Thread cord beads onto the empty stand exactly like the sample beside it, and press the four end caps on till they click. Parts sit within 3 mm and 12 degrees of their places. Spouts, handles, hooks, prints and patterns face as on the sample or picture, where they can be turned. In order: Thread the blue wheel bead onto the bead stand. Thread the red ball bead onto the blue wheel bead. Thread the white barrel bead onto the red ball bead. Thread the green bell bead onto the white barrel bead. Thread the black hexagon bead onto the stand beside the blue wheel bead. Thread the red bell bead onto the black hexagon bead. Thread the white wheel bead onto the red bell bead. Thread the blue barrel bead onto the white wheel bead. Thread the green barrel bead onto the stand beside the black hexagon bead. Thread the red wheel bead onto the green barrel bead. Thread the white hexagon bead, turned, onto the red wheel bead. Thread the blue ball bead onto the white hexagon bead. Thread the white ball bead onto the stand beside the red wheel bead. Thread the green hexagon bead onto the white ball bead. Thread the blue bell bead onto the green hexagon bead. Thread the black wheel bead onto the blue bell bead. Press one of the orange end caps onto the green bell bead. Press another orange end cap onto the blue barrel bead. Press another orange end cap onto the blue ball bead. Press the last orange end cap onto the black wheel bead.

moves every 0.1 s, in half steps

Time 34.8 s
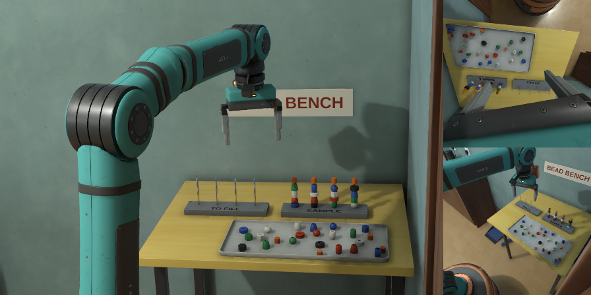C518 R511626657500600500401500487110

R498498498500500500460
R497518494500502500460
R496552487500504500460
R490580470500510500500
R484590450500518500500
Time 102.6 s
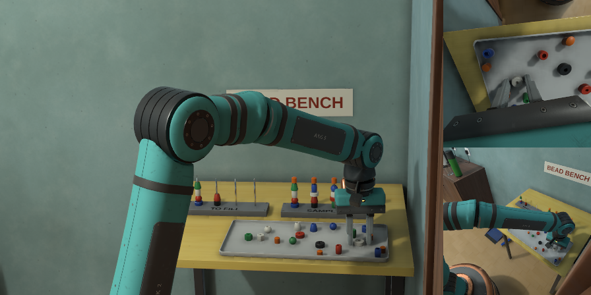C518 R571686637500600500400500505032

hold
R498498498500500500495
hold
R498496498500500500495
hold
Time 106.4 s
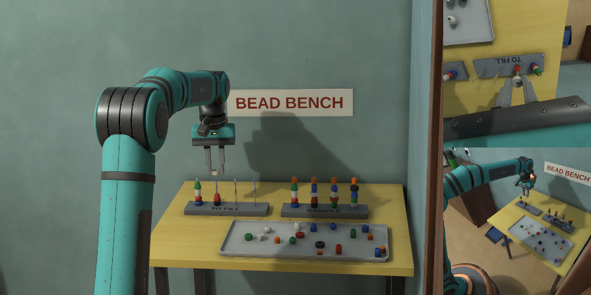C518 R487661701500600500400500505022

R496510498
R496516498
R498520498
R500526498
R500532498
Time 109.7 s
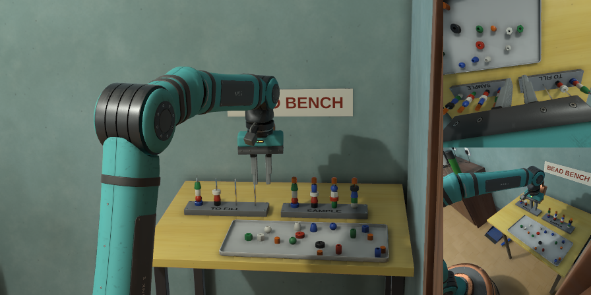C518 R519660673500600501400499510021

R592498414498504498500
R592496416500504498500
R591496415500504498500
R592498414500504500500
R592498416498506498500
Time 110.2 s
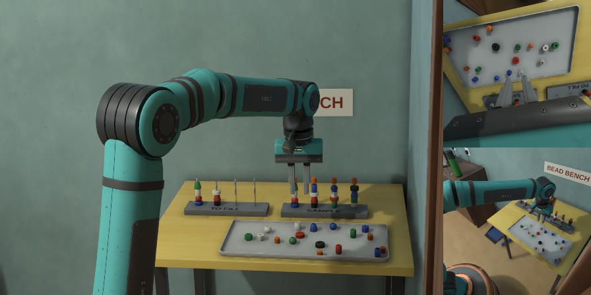C518 R538660656500600501401499513021

R592498415
R591496416500504498500
R590504415500504500500
R588518417500504500500
R583538424500504498500
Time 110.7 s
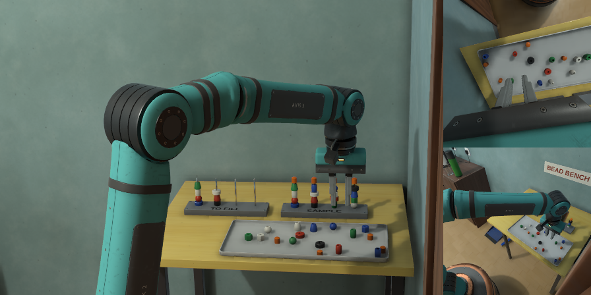C518 R562661635499600501401499517021

R577556428500504498500
R568568437
R557574447
R542564462498502498500
R522542477
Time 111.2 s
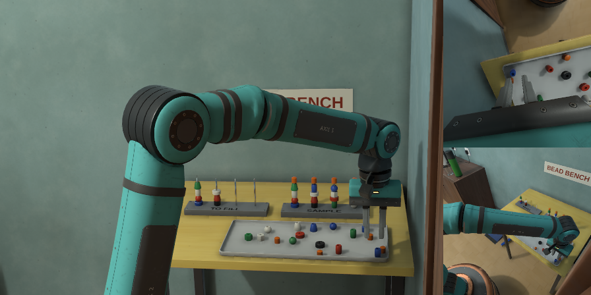C518 R577677621500600501402499519021

R506520491
hold
hold
hold
R498504498
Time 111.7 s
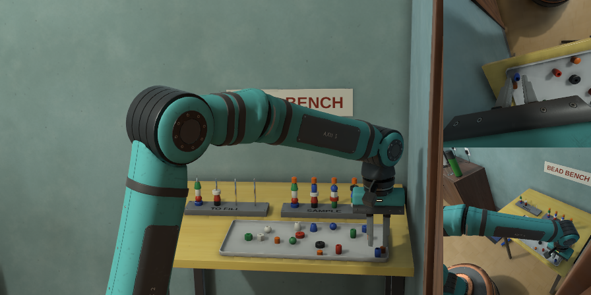C518 R579680620500600500402500520021

R498510498
R498518500
R498522500
R500522498
R500518498
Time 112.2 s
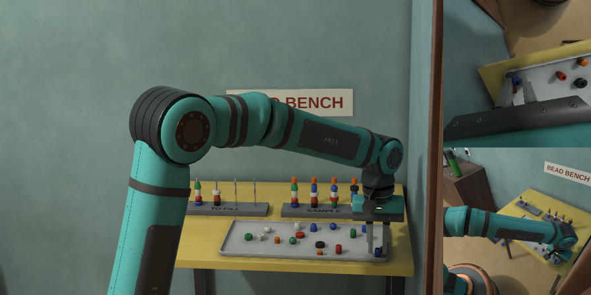C518 R579685620500600500402500520021

R498512498
R498506498
R498502498502500500500
hold
R500498498500500500495
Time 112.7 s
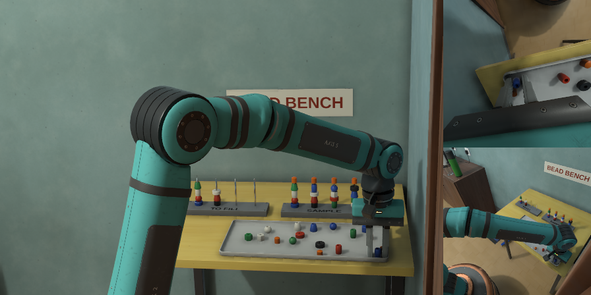C518 R578686620500600500402500520021

R500496498500500500500
hold
R498496498500500500495
hold
hold
hold
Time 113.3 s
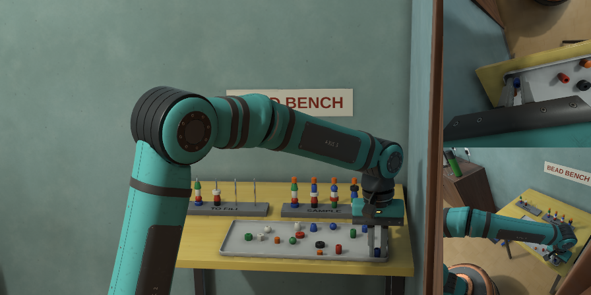C518 R578686620500600500402500520014

R500496498502500500496
hold
R500496498500500500505
hold
hold
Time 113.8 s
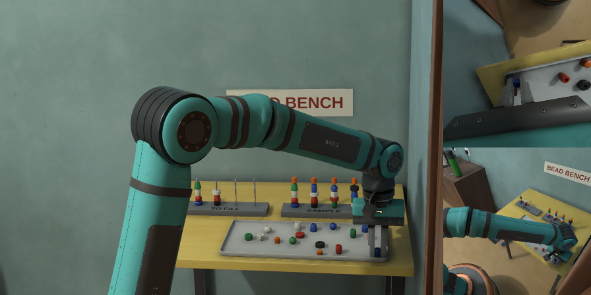C518 R578686620500600500402500520013

R498492498
R496482499
R489460504
R478438515
R462420532
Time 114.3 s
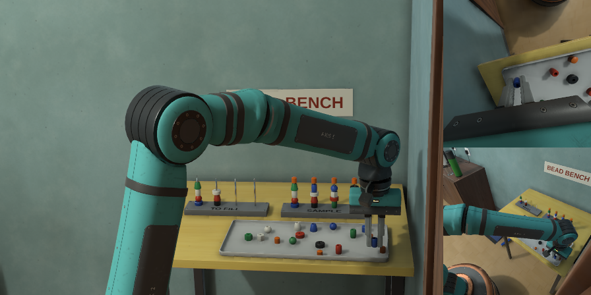C518 R576678622500600500402500519013

R446416547
R432418558
R425426564
R418444569
R415462574
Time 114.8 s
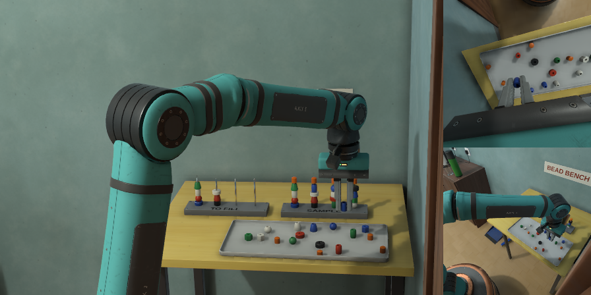C518 R560663637500600500402500519013

R409478577
R407488578
R407496578
R408498580
R408498580
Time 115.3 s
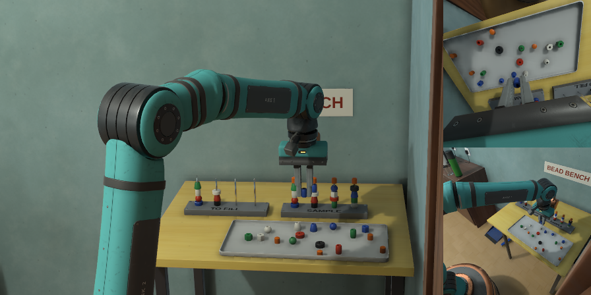C518 R539661656500600500402500519013

R408496580
R408496580
R408498580
R406498580
R406496580
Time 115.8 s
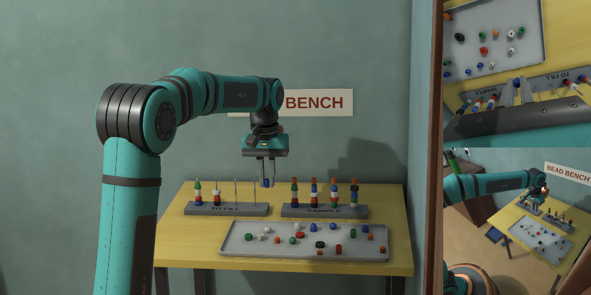C518 R517661675500600500402500519013

R408496580
R408498580
R408498580
R408498580
R414498572
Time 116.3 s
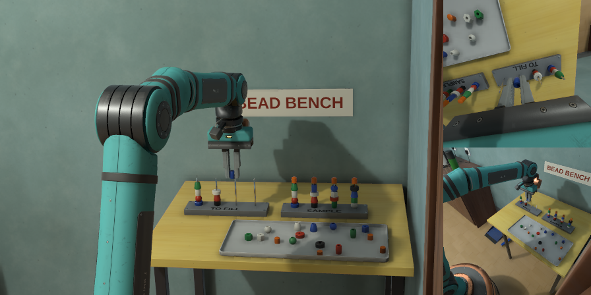C518 R496661694500600500402500519013

R427496564
R447496543
R468496525
hold
hold
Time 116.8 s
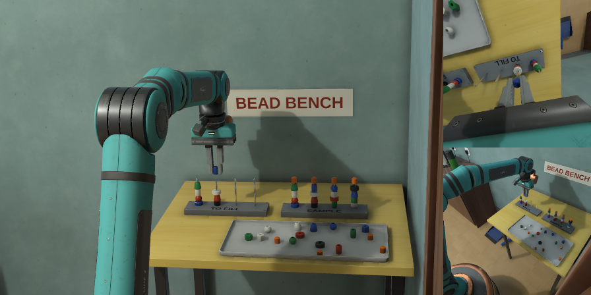C518 R487661702500600500402500520013

hold
R496502501
R494508501
R496516501
R498518498
R500520498
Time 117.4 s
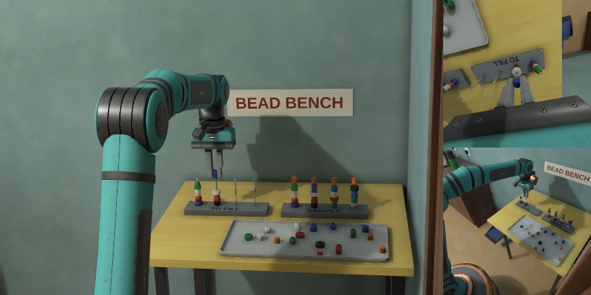C518 R487664702500600500402500519013

R498522498
R498530498
R498536500
R498530500
R498522498
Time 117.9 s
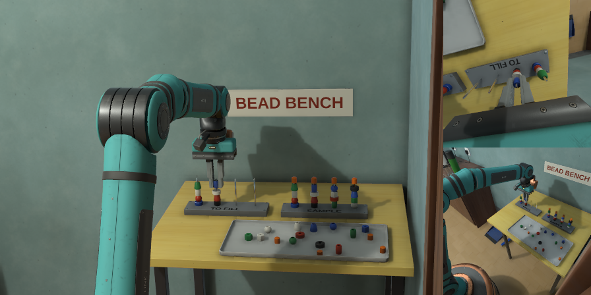C518 R487671702500600500402500520013

R496510499
hold
hold
R498498500500500500510
hold
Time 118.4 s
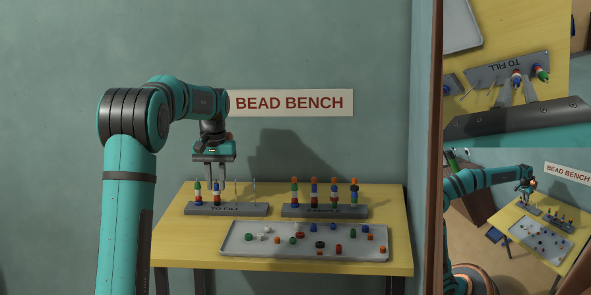C518 R487673702500600500402500519023

R498496498
R499490496
R499480496
R501460496
R507438493
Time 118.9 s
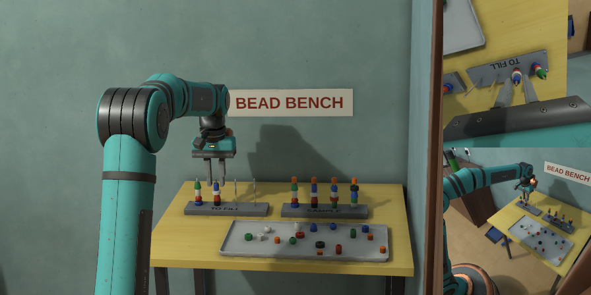C518 R487668702500600500402500520023

R525422481
R546420466
R571438449
R588462440
R597480434
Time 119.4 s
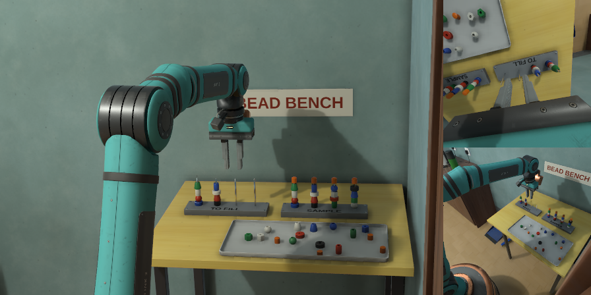C518 R502655692500600500402500520023

R598490431
R598496429
R600498429
R600496431
R600498431500498498500
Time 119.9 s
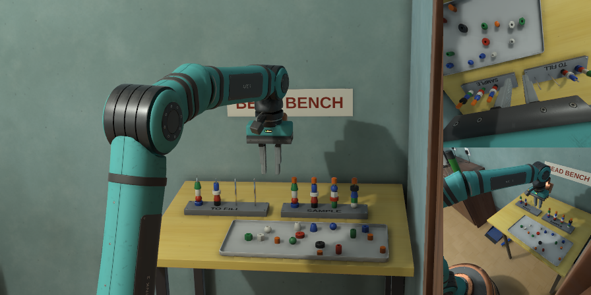C518 R525654677499600500402499519023

R598498431
R598500430
R599506430
R597518433
R592538436
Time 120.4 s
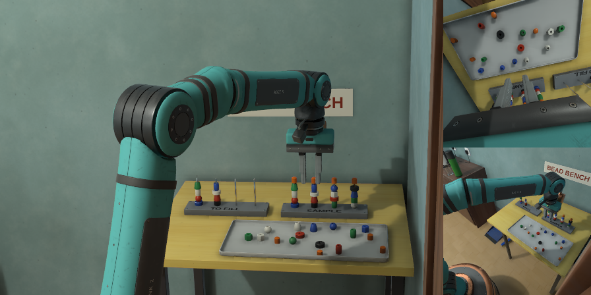C518 R548657661500600500402500519023

R584556439
R579568444
R575572447
R566574453
R554568461
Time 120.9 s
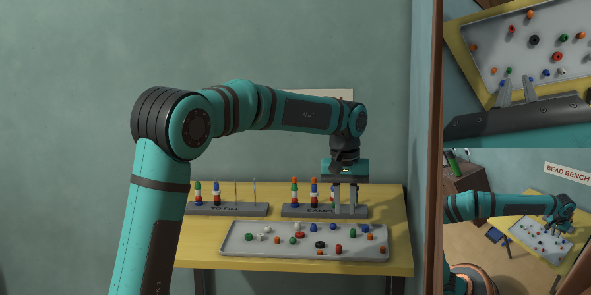C518 R566674649500600500402500519023

R532550476
R514528487
hold
hold
hold
R498504500500498500500
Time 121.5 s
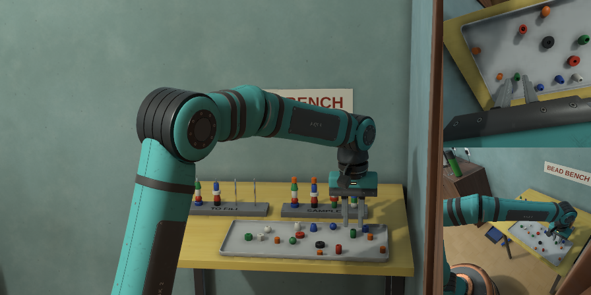C518 R569679647500600500402500519023

R500512500
R500520500
R500522498
R498522498
R498518498
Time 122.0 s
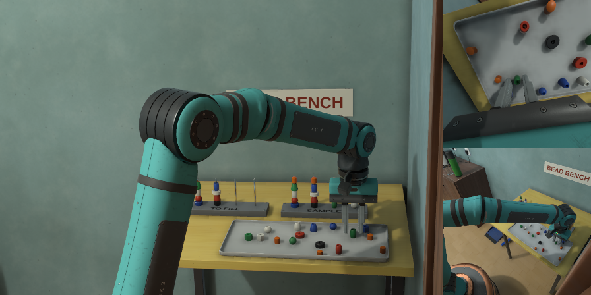C518 R569684647500600500402500518023

R498512498
R500506498
R500502498
hold
R498498498500500500495
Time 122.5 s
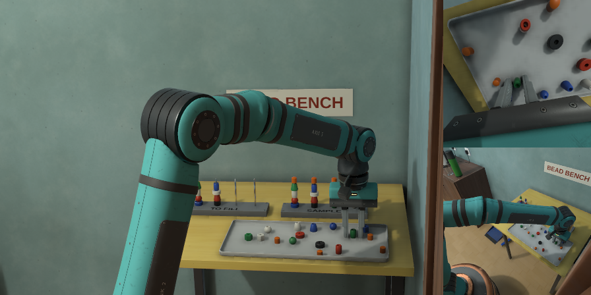C518 R569686647500600500402500518023

hold
hold
R500496498500500500495
hold
R500496498502500500496
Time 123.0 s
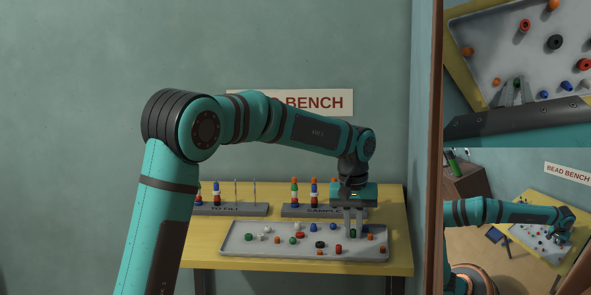C518 R569686647500600500402500518014

hold
R498496498500500500496
hold
R498498498
hold
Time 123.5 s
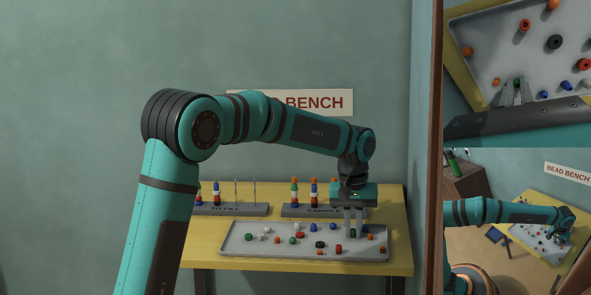C518 R569686647500600500402500518013

hold
hold
R500490498
R498482498
R491460504
R478438512
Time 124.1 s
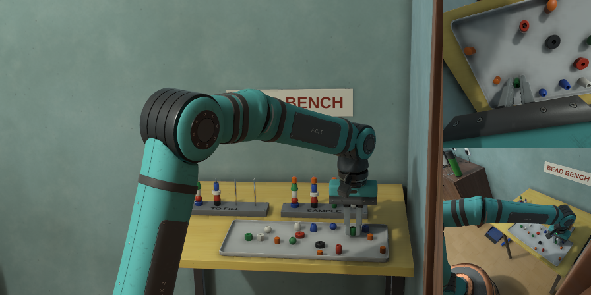C518 R569685647500600500402500518013

R458420528
R442414541
R428418552
R421426557
R413442560
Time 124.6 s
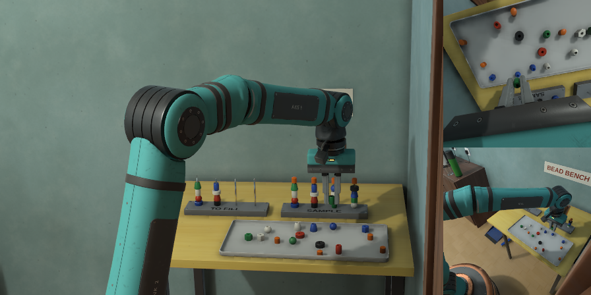C518 R558667656500600500402500518013

R408458565
R405478568
R403490570
R401496571
R401496571
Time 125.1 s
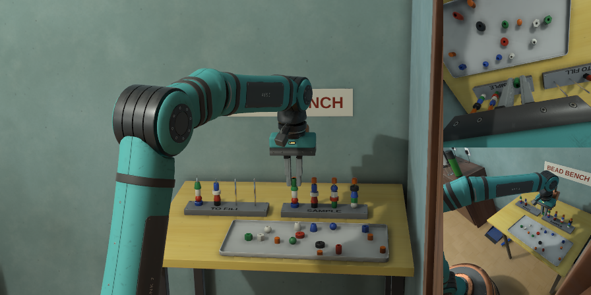C518 R534661674500600499402500518013

R401496571
R403496570
R403496570
R403498568
R410498563
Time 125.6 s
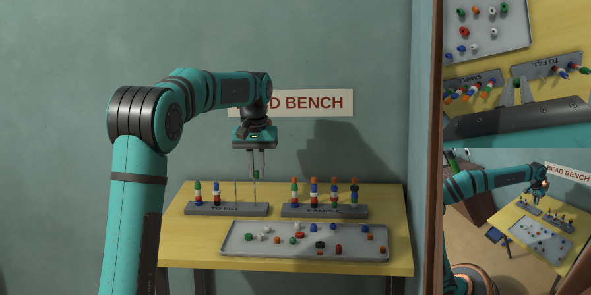C518 R512661690500600499402500518013

R421496555
R446496538
R467498522
R487496506
hold
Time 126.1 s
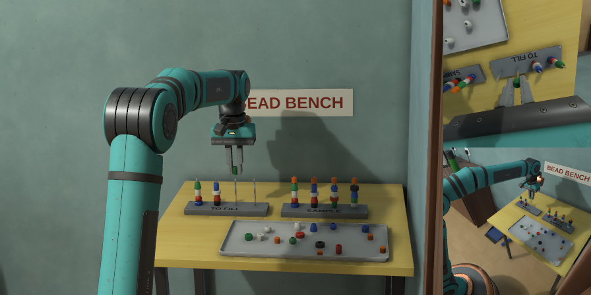C518 R500661699500600500402500518013

hold
R498498498
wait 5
R498502498
R498508500
R500514500
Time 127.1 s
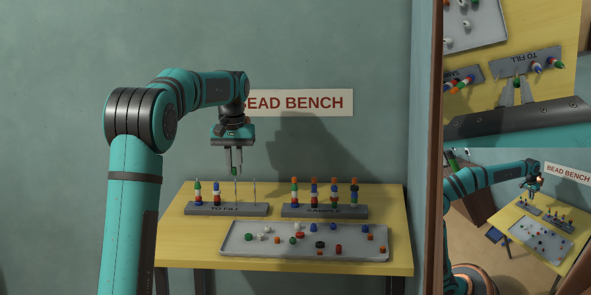C518 R500662699500600500402500518013

R500518498
R500520498502500500500
R498522498
R498532498
R498544498
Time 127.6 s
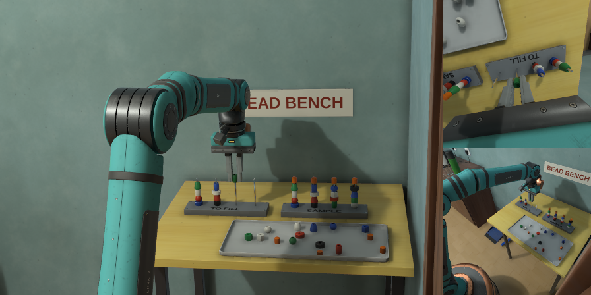C518 R500667699500600500402500518013

R498556498
R500558498
R500552498
R500542498
R498530498
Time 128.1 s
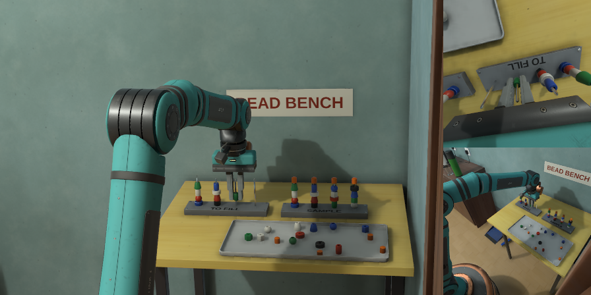C518 R500680699500600500402500518013

R498520498
hold
hold
hold
R500496498500500500510
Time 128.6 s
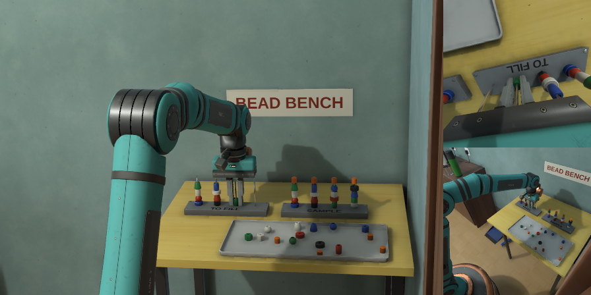C518 R500683699500600500402500518013

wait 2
R498498498
R498496498
R498492498
R500482498
R499458496
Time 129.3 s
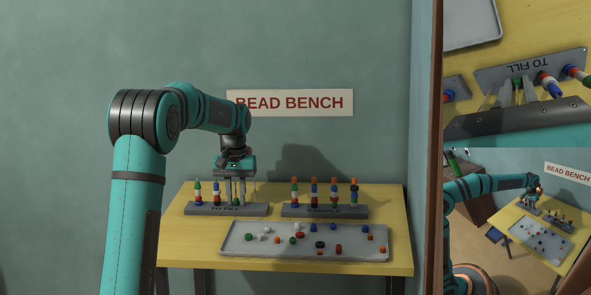C518 R500683700500600500402500518023

R499436496
R498416498
R500410498
R503422491
R511440482
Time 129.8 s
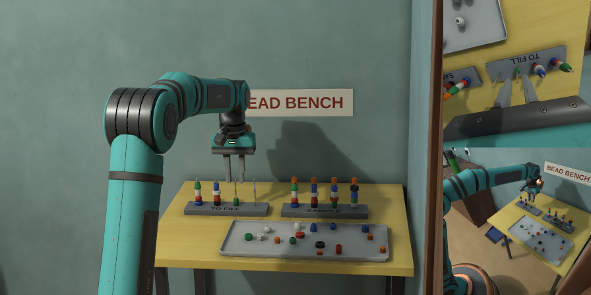C518 R500665699500600500402500518023

R529464458
R547482437500500500508
R564494415
R570496406
R574498401
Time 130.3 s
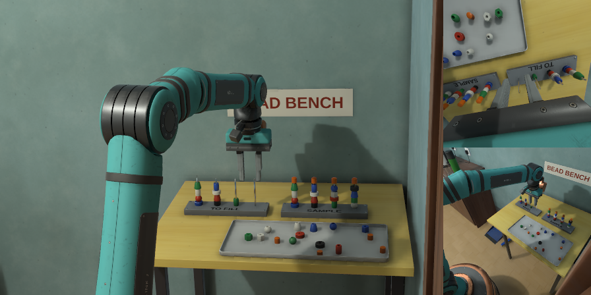C518 R511661685500600501402499518031

R576500401
R574508403
R572520406
R567540411
R562556416
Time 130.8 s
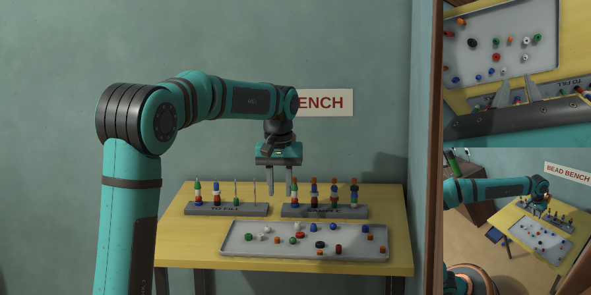C518 R529665663499600501402499518031

R552568430
R541568444
R524552465
R511530482
R503510493
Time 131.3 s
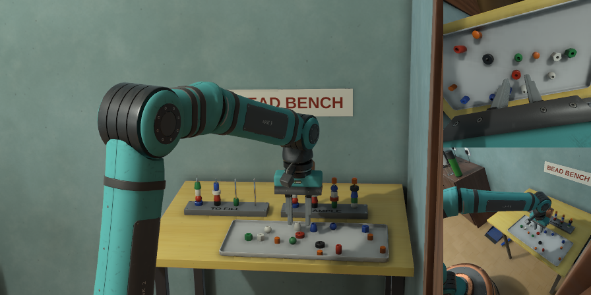C518 R537679652500600500402499518031

hold
hold
hold
R498504498
R500512498
R500520498
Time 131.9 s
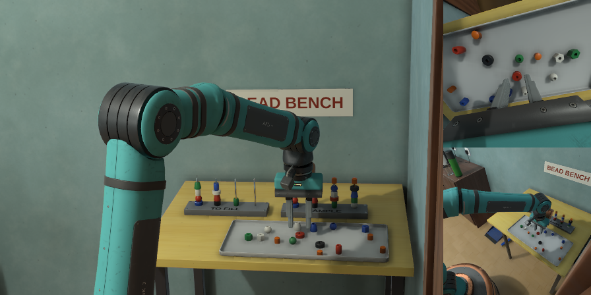C518 R538680651500600500402500518031

R500522498
R498522498
R498518498
R498512498
R500506498
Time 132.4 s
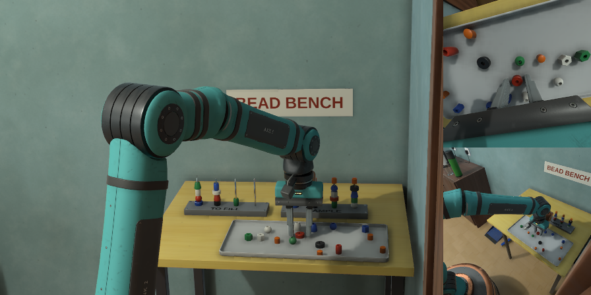C518 R538686651500600500402500518031

R500502498
hold
R498498498500502500495
hold
R498496498500500500495
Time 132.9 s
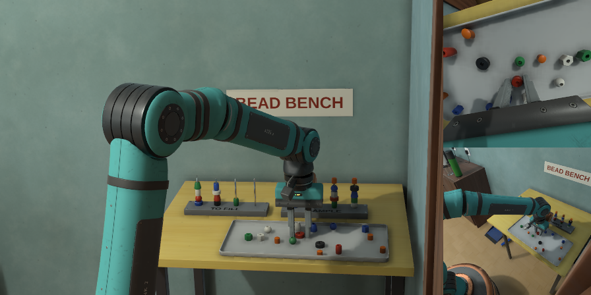C518 R538686651500600500402500519026

hold
R500496498500500500495
hold
hold
hold
R498492498
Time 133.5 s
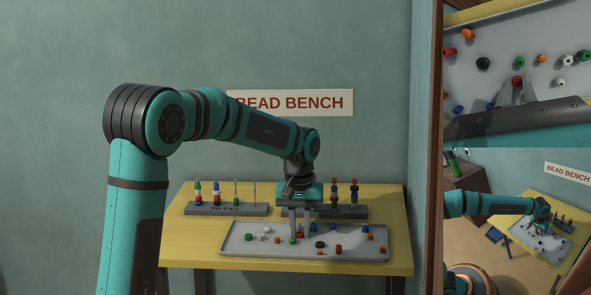C518 R538686651500600500402500518021

R496484499
R493462505
R485442515
R472424534
R457420551
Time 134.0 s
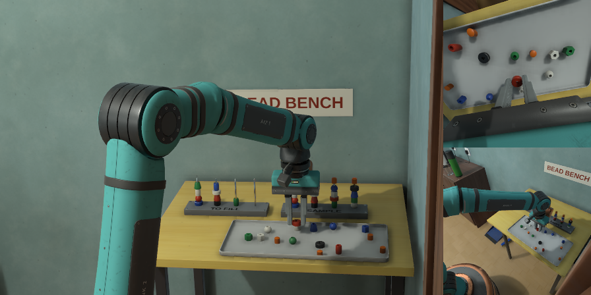C518 R535677654500600500402500518021

R447420565
R440426570
R435440577
R432456582
R429474587
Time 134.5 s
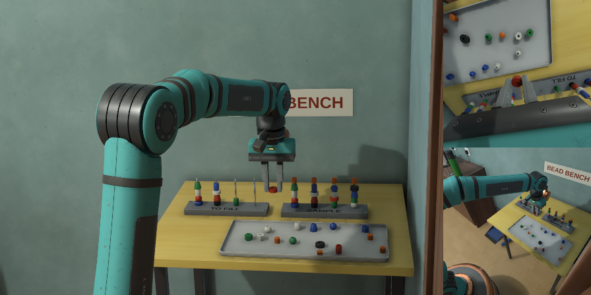C518 R523663669500600500402500518021

R427488587
R425496589
R427496587
R432498580
R442498568
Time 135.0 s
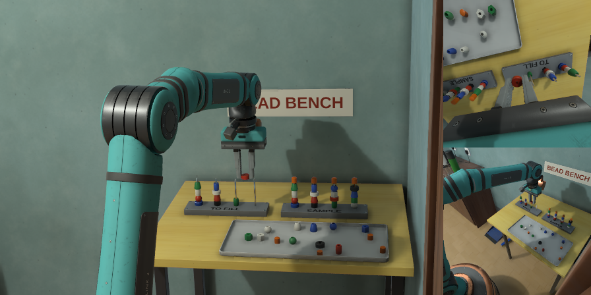C518 R505661692500600500402500518021

R460498548502500500500
R477496527
R490496510
hold
hold
